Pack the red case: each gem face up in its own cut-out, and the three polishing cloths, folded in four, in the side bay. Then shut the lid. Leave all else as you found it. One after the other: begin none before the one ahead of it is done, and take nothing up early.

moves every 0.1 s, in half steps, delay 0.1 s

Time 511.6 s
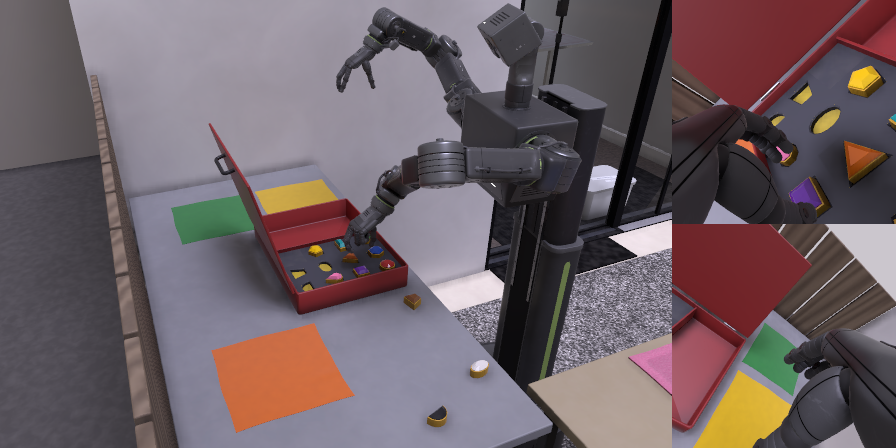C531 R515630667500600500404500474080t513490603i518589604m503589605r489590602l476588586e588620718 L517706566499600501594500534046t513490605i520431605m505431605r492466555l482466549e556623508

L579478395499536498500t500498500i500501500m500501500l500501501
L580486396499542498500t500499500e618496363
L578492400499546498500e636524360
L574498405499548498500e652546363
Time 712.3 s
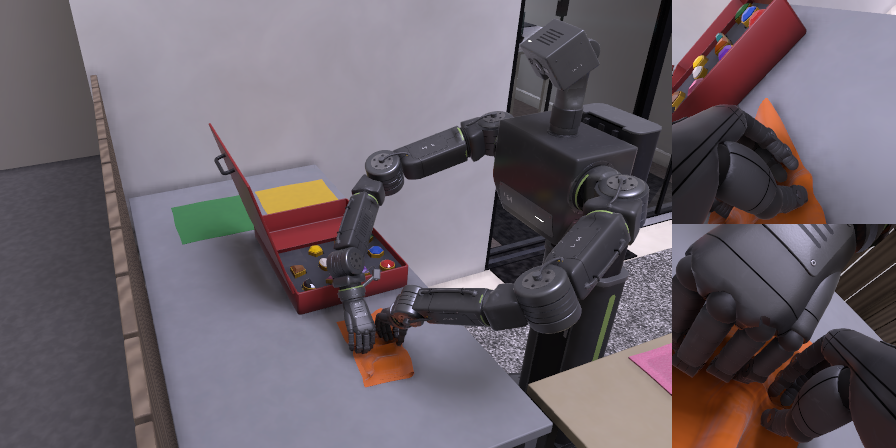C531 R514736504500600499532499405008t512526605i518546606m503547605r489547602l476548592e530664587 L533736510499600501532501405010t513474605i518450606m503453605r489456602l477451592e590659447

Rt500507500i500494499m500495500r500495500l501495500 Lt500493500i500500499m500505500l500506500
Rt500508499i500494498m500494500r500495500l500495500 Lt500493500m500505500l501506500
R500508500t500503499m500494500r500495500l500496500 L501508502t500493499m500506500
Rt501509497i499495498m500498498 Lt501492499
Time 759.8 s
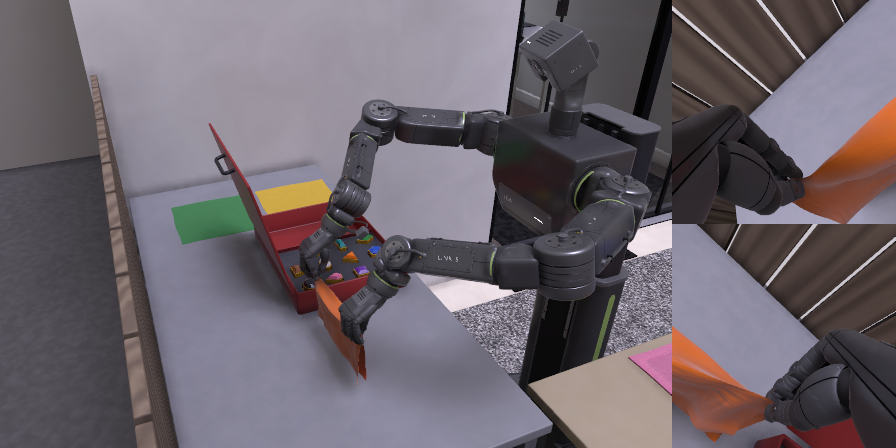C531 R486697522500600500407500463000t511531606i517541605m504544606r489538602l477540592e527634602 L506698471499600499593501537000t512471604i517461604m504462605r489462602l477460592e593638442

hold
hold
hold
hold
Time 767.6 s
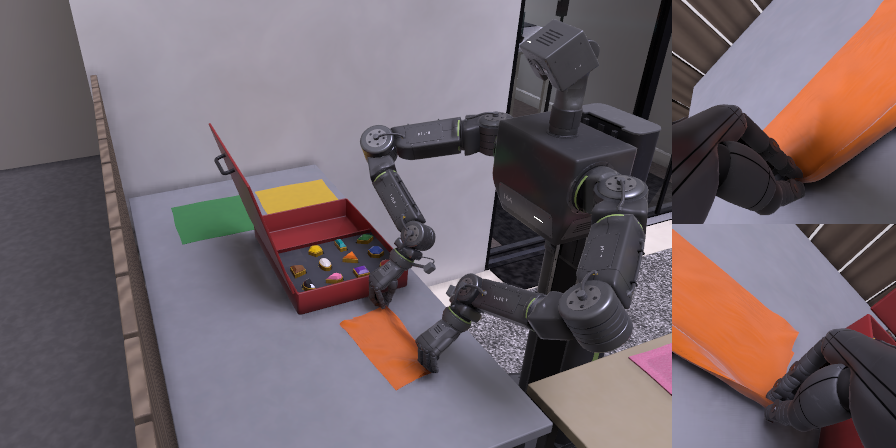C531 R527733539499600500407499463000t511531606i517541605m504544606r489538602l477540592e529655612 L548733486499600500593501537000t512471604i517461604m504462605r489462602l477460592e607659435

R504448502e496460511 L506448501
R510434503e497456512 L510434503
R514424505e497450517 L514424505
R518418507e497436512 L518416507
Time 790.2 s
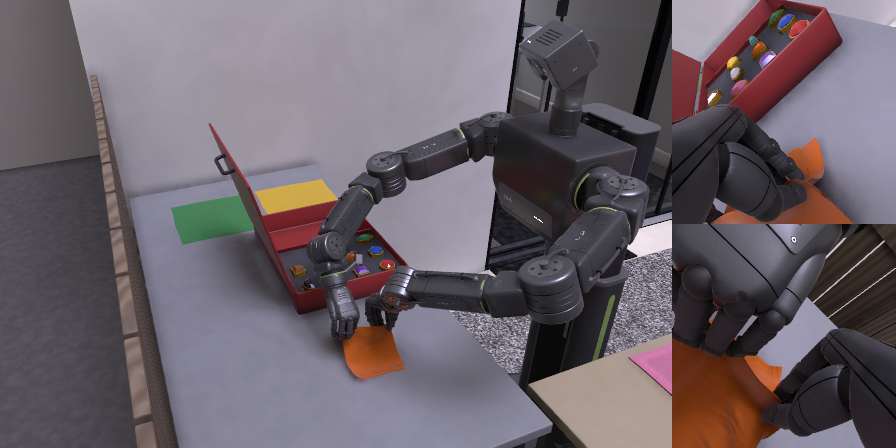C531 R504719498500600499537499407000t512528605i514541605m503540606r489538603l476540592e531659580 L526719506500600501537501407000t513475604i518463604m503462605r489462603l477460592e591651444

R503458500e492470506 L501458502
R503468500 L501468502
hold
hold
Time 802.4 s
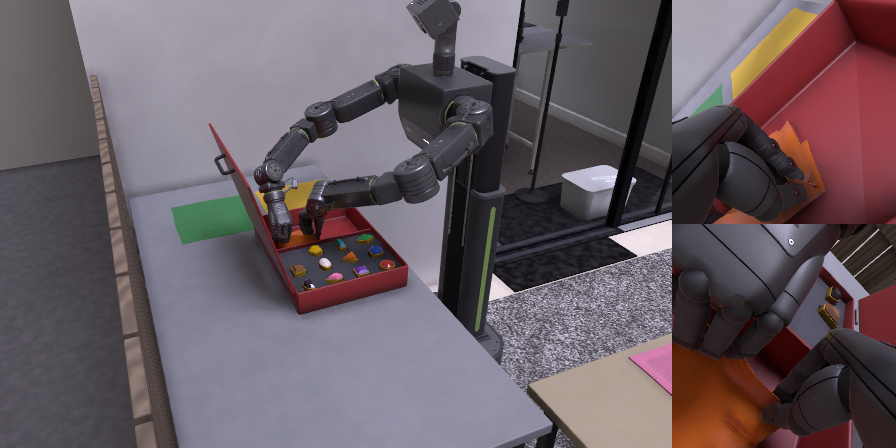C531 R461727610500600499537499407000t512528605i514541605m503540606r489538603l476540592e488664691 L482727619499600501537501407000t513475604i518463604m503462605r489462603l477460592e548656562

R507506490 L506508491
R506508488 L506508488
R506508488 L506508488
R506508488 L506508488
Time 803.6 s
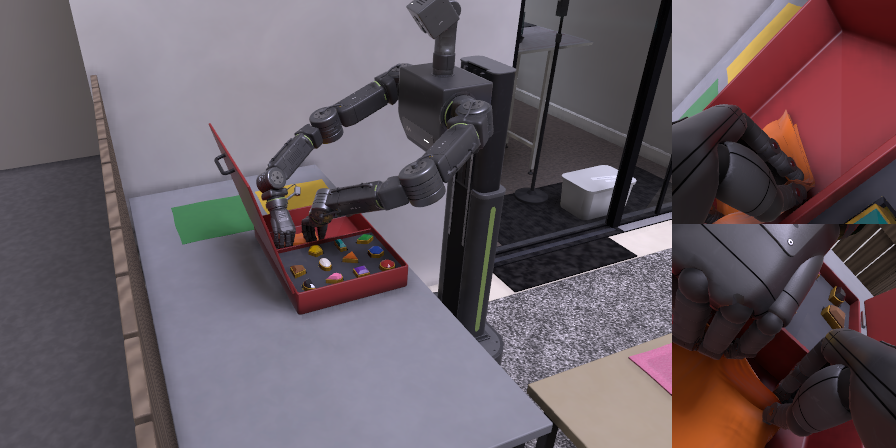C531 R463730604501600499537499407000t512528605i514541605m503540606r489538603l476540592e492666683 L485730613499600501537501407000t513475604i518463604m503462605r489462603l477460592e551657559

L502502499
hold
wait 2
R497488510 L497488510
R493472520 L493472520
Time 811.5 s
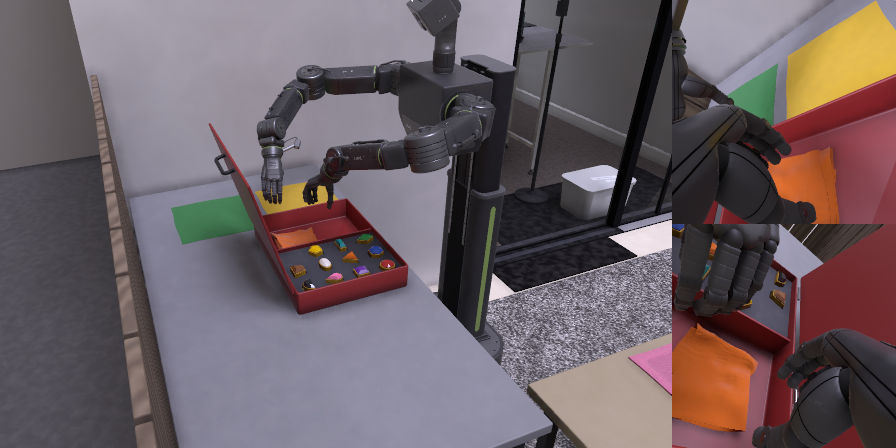C531 R454702635500600499503499400046t512510604i517569605m503569605r489569602l476571591e479642725 L488704625500600500576500435045t513490605i517431606m503432605r489431603l477429591e552635557

R491500552502520499500 L505500524500460500500
R492502550502520499500e507484547 L504500522500460500500
R492502550502520499500e508482544 L504500522501460502500
R492502550500520500500e508478541 L502500523501458502500
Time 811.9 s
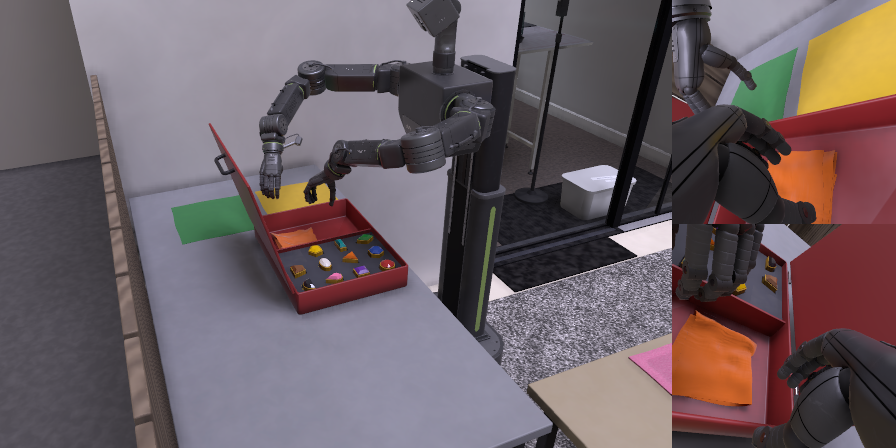C531 R452702643500600500492500400046t512510604i517569605m503569605r489569602l476571591e480640733 L488704628501600500588499452045t513490605i517431606m503432605r489431603l477429591e550636559

R494502549500520500500e509486543 L502500523501458502500
R494502546500520500500e511484542 L502502523501456502500
R494502546500520500500 L499500523498456501500
R493502545500520500500 L501502524500454500500
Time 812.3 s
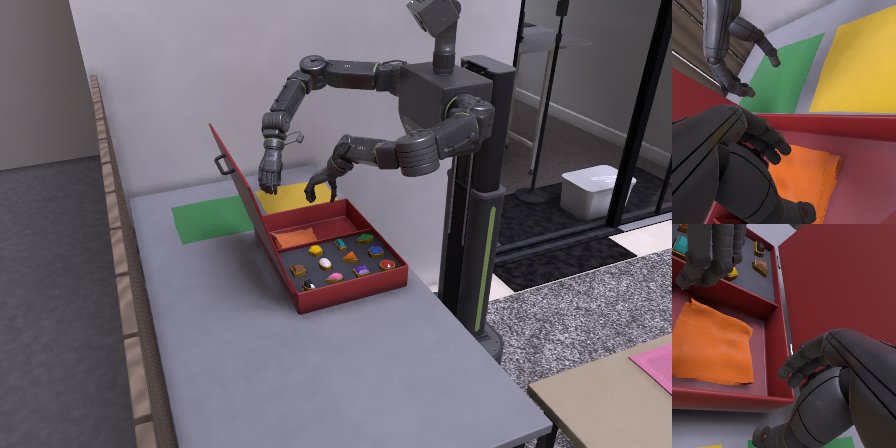C531 R451702650500600500481500402046t512510604i517569605m503569605r489569602l476571591e482638739 L488704631500600500596500473045t513490605i517431606m503432605r489431603l477429591e546639561

R495502544500518500500 L501500524500454500500
R496504542500518500500 L501502524500452500500e460510537
R498504541500518500500 L498502524498452501500e455498543
R500504540500518500500 L498502524498452501500e451478551
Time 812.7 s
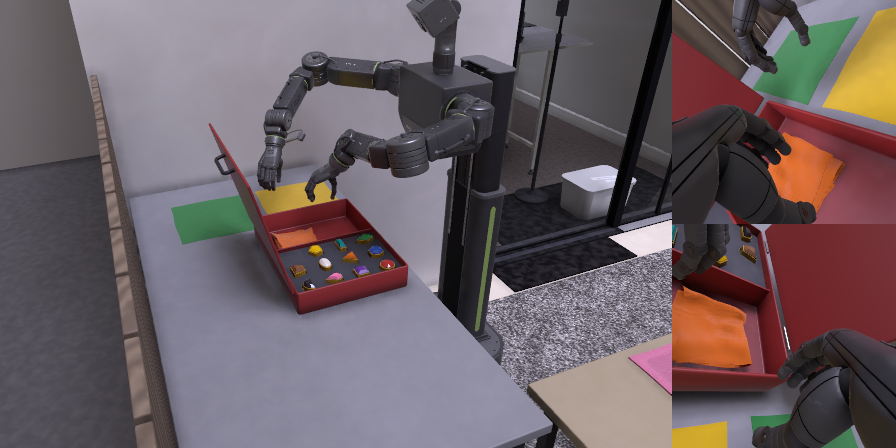C531 R450703656500600499473499404046t512510604i517569605m503569605r489569602l476571591e483637743 L488703635500600500600500495045t513490605i517431606m503432605r489431603l477429591e542641565

R500506540500518500500 L495500524498450501500e450470554
R501506534500518500500 L495500524498452501500e451466561
R501504524 L497500517500464500500e464474549
L500500510
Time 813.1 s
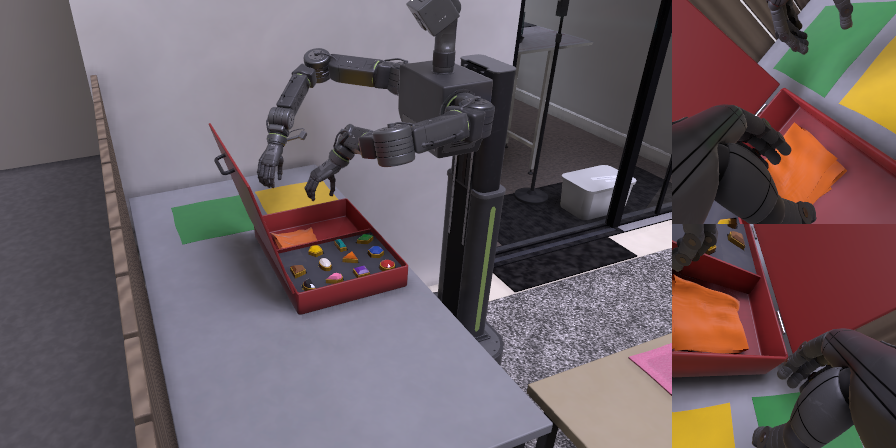C531 R450704662500600499463499407046t512510604i517569605m503569605r489569602l476571591e485635749 L487704639500600500597500523045t513490605i517431606m503432605r489431603l477429591e533637575

hold
hold
hold
hold
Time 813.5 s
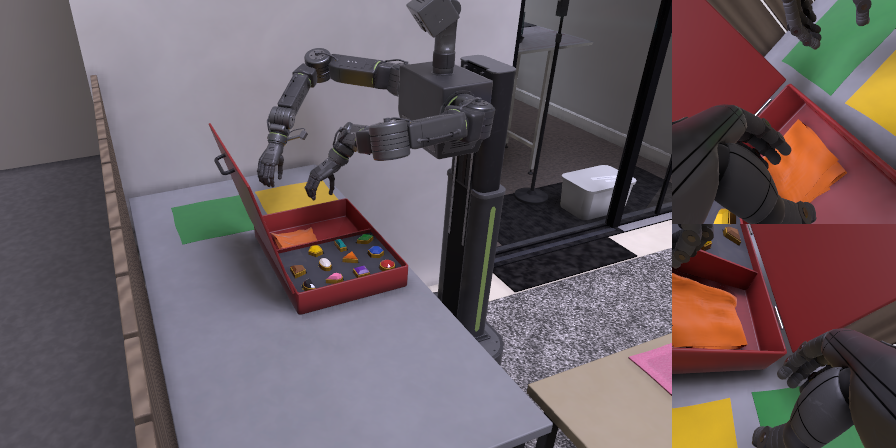C531 R450703663500600499462499408046t512510604i517569605m503569605r489569602l476571591e486635750 L487703639500600500596500527045t513490605i517431606m503432605r489431603l477429591e532636576

B500500499
B501504490
B502512474
L502502499 B504521456
B506527443
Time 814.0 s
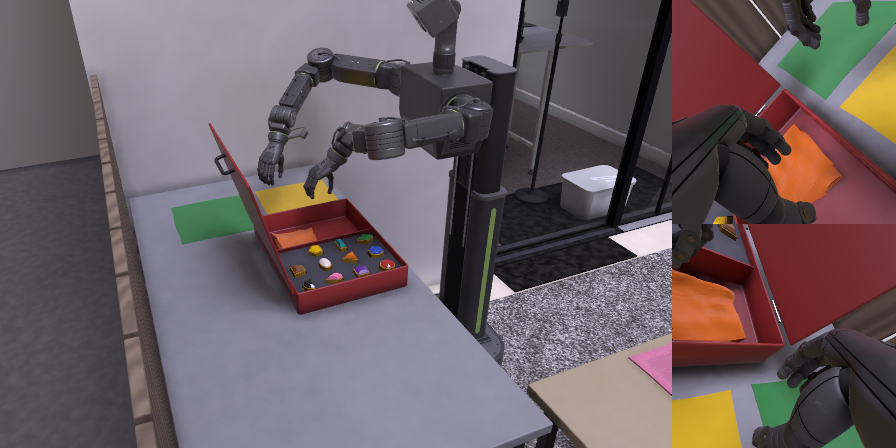C531 R450704669500600499456499410046t512510604i517569605m503569605r489569602l476571591e491635752 L485703642500600500598500520045t513490605i517431606m503432605r489431603l477429591e527636576

B507530434
B507531432
R501502502 B507529436
B506525446
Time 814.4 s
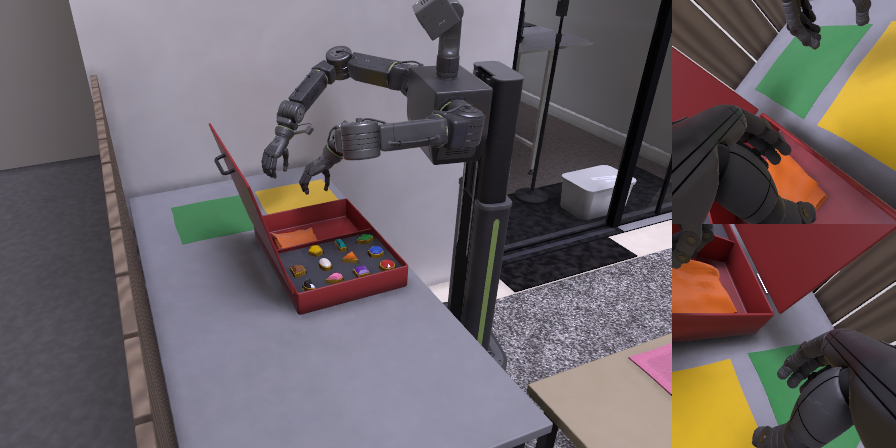C531 R452703682500600499440499420046t512510604i517569605m503569605r489569602l476571591e509635757 L482703650500600500600500502045t513490605i517431606m503432605r489431603l477429591e511636578

B504518460
B501510479
hold
hold
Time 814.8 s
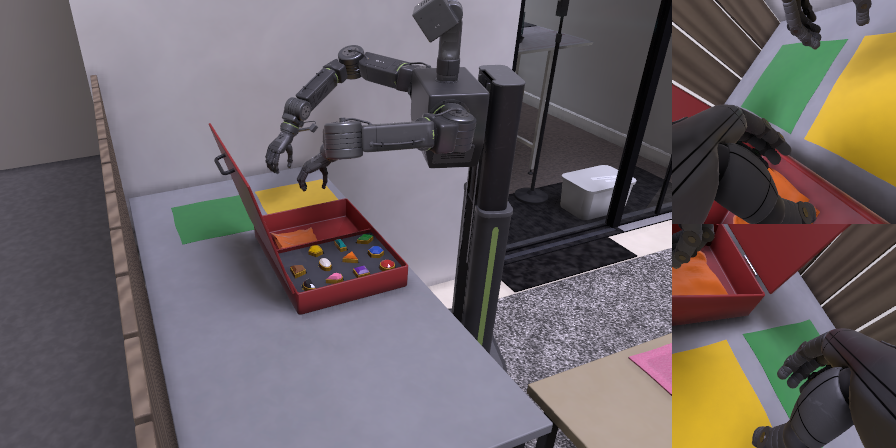C531 R454704687500600500434499425046t512510604i517569605m503569605r489569602l476571591e516635758 L481704653500600500600500494045t513490605i517431606m503432605r489431603l477429591e504636579

hold
hold
hold
hold
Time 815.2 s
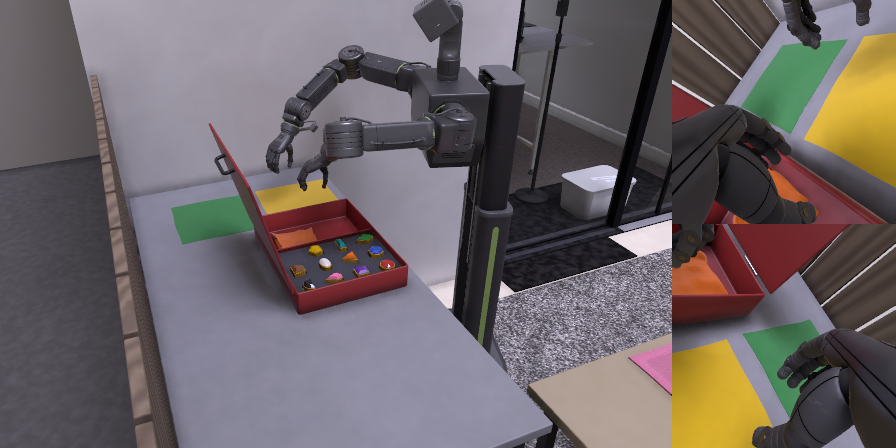C531 R454704687500600500434499425046t512510604i517569605m503569605r489569602l476571591e516635758 L481703653500600500600500494045t513490605i517431606m503432605r489431603l477429591e504636579

hold
R505506534500514500500 L495504521500488500500e491490532
R507512567500528500500 L488506541500476500500e484484569
R507520594500538500500 L484512556500466503500e481478599
R509526603500540500500 L483516562500462503500e484478603
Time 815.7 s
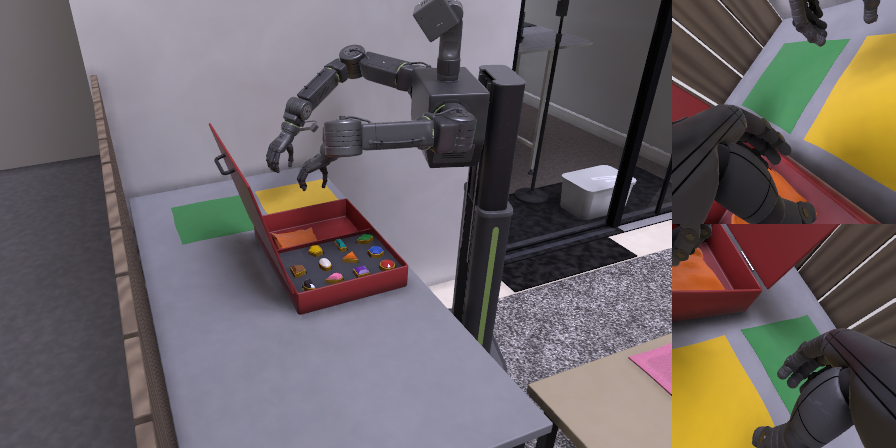C531 R454704693500600500429499430046t512510604i517569605m503569605r489569602l476571591e519635762 L480704656501600500600499501045t513490605i517431606m503432605r489431603l477429591e503635586

R510532597500538500500 L486522555500464503500e490480602
R508536586500536500500 L486526545500466503500e496482595
R509542576500532500500 L489532536500472503500e499490583
R509546566501528502500 L491536529500474503500e499512563
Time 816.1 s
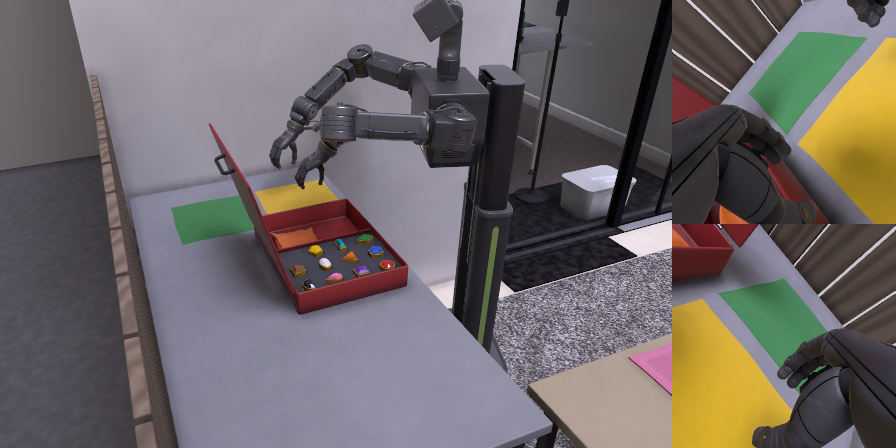C531 R455709707500600499416499446046t512510604i517569605m503569605r489569602l476571591e526638768 L478707664500600500598500520045t513490605i517431606m503432605r489431603l477429591e501632601

R507552560503526500500 L494548522501478502500e499530553
R505560551503524500500 L496562515500480500500e499546543
R506566542500520500500 L497572510500482500500
R505570534500516500500 L498578507500486500500
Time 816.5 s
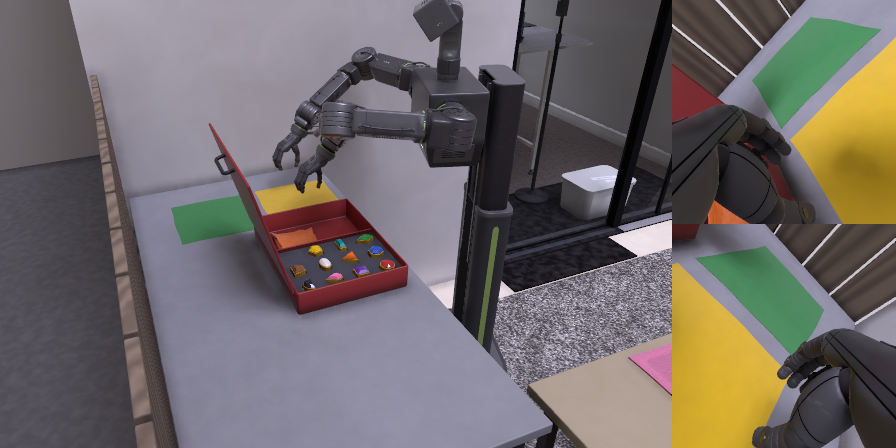C531 R456717717499600500409499458046t512510604i517569605m503569605r489569602l476571591e529642770 L476715668500600499595501531045t513490605i517431606m503432605r489431603l477429591e501638609

R505566524 L499574506
R505560514 L501570502e503560515
R504554505501504502500 L503562500501498502500e504558502
R504550499 L503558498e505556496
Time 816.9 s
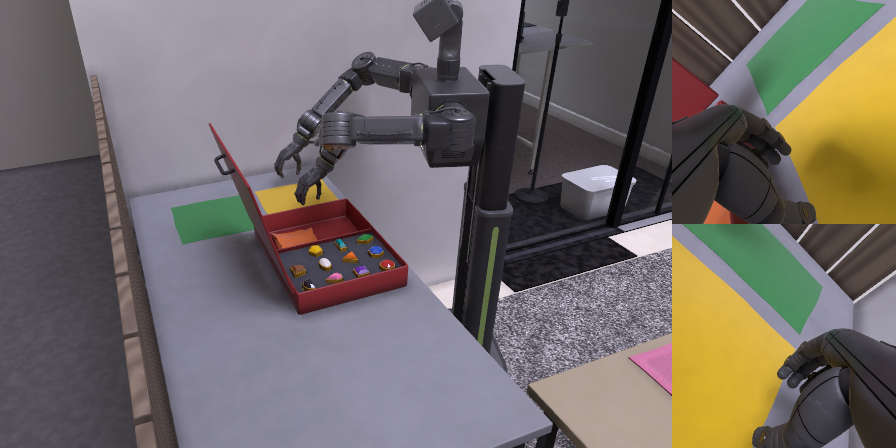C531 R456727721500600499407499463046t512510604i517569605m503569605r489569602l476571591e529646770 L476726669500600499593500536045t513490605i517431606m503432605r489431603l477429591e502647612

R504546499 L503552498e506552498
R504540499 L502546499e507546502
R503528498 L502534499e506534501
R502516499500500500500
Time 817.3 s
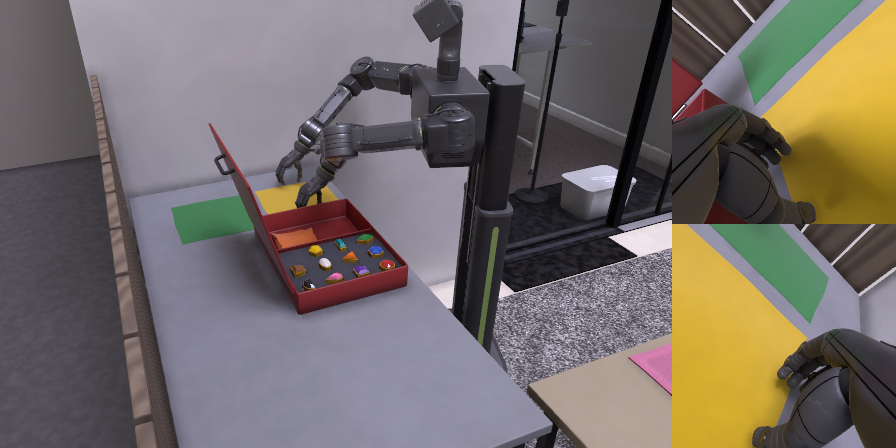C531 R457733721499600500407499464046t512510604i517569605m503569605r489569602l476571591e528649769 L476733669499600499593501536045t513490605i517431606m503432605r489431603l477429591e502653612

hold
hold
hold
hold
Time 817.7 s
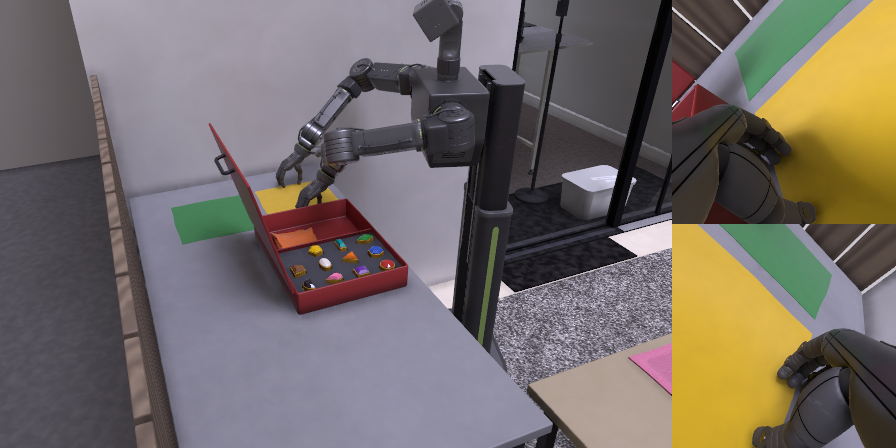C531 R457735721499600500407499464046t512510604i517569605m503569605r489569602l476571591e528650768 L476735669499600500593501536045t513490605i517431606m503432605r489431603l477429591e503655611

hold
R500500497
L502500496
hold
R500500497
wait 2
R503502498 L502502499
R503506498 L502506499
R503508498 L502510499
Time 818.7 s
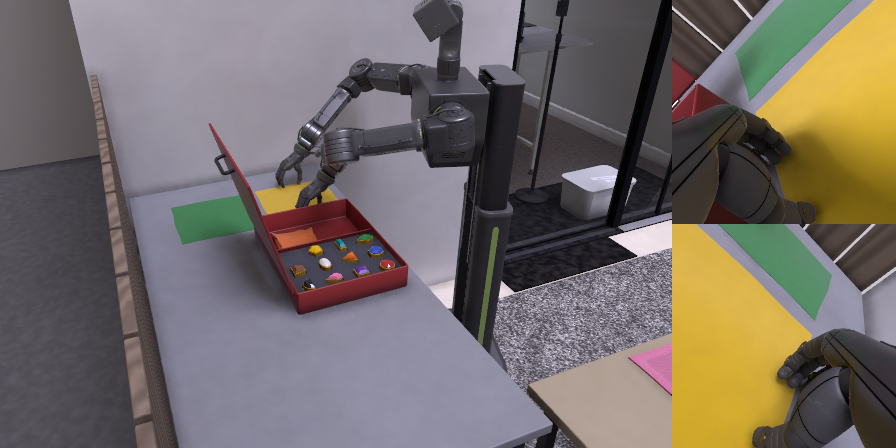C531 R457735721499600500407499464046t512510604i517569605m503569605r489569602l476571591e527650768 L476735669499600500593501536045t513490605i517431606m503432605r489431603l477429591e503655611

R502512499 L502512499
R502512499 L502512499
R502514499 L502512499
R502516499
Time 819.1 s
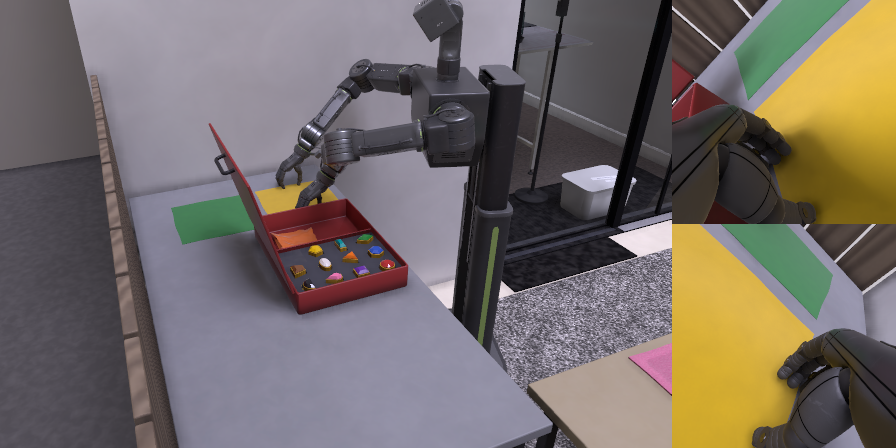C531 R457736720499600500407499464046t512510604i517569605m503568605r489569602l476571591e527651768 L476736669499600500593501536046t512490605i517431606m503432605r489431603l477429591e503656611

R502514499
R503512500
Rt501501501 L502510499
R503510500
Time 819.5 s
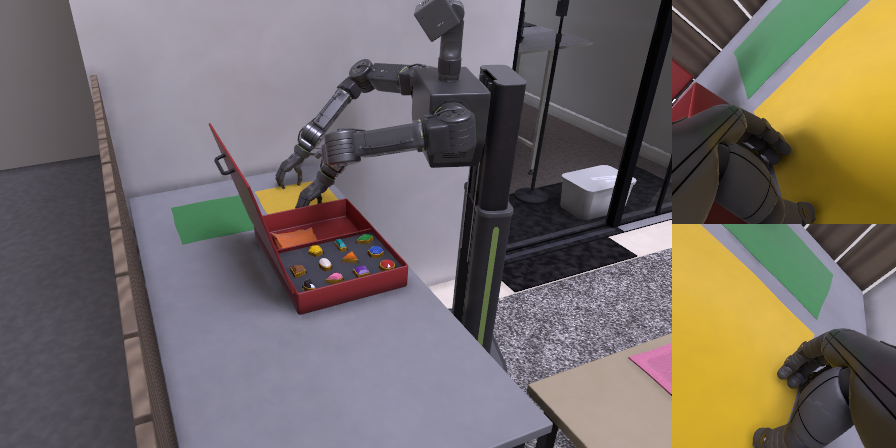C531 R457736720499600500407499464046t512510604i517569605m503568605r489569602l476571591e527651767 L476736669499600500593501536046t512490604i517431605m503431605r489431603l477429591e503656611

Rt502501501
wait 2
Rt501505500i500495500m500495500r500495500l501494500 Lt500495500i500505500m500505500r500505500l500506500
hold
Ri500495501m500495500r500495500l500494500 Li500505500m500505500r500505500l500506500
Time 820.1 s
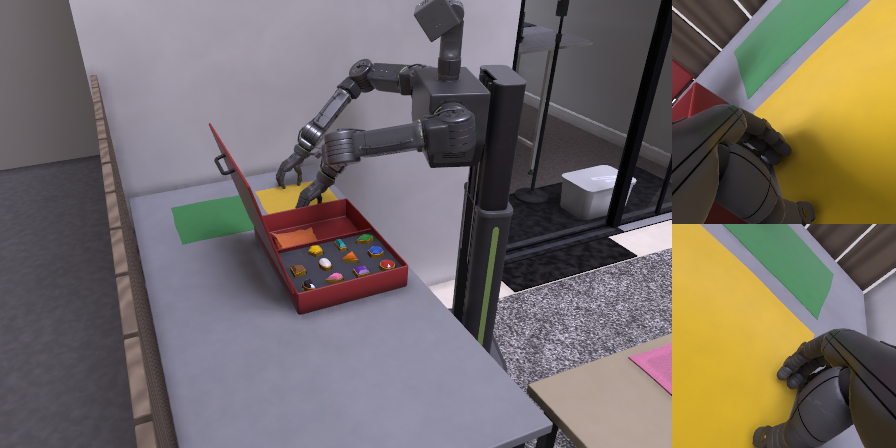C531 R457736720500600500407500464043t512510605i517566605m503566605r489566602l477567592e527651767 L476736669499600500593501536043t512489604i517433606m503434605r489434603l477433592e503656611

Ri500496501m500495500r500495500l500495500 Lt500495500i500506500m500505500r500506500l500506500
Ri500495500m500495500r500494500l500494500 Lm500505500r500506500l500506500
Rt501505500i501494500m500495500r500494500l500495500 L500512497t500495500i500506500m500505500r500506500l500506500
Rt501505500i501494500m500495500r500494500l500495500 Lt500495500i500506500m500505500r500506500l500505500
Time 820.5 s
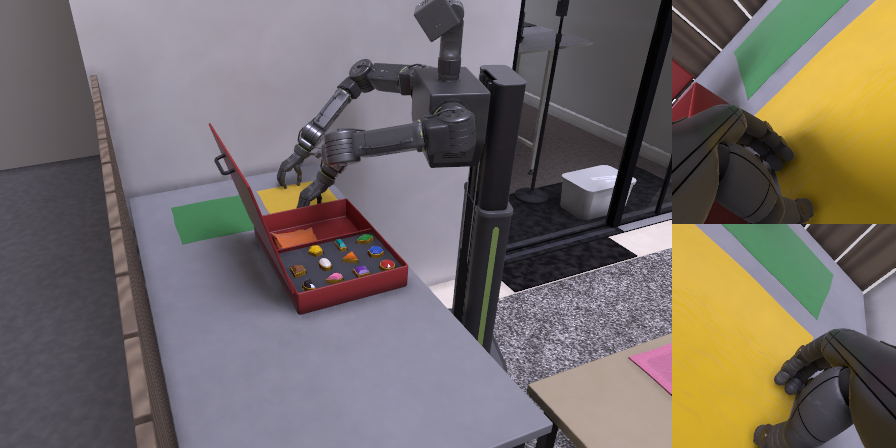C531 R457736720499600500407499464035t512512605i517560605m503559605r489559602l477559592e527651767 L476736669499600500593501536033t512486605i517439606m503441605r489442603l477441592e503656611

Rt501506500i500494500m500495500r500494500l500495500 Lt501495500i500506500m500505500r500506500l500505500
R500512500t501506500i500494500m500495500r500494500l500495500 Lt501494500i500506500m500505500r500506500l500505500
Rt501507500i500494500m500495500r500494500l500495500 Li500506500m500505500r500506499l500505500
Rt501507500i500493500m500495500r500494500l500495500 Lt500494500i500506500m500505500r500506499l500505500
